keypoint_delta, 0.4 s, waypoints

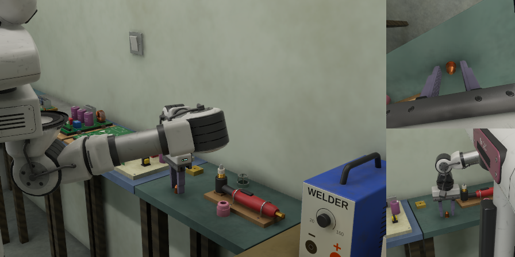R -57 627 1376, 0 100 0, -45 0 89, 37. Camera 1467, 0 31 95, 100 2 0

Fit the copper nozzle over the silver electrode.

R499501500490501522512501480
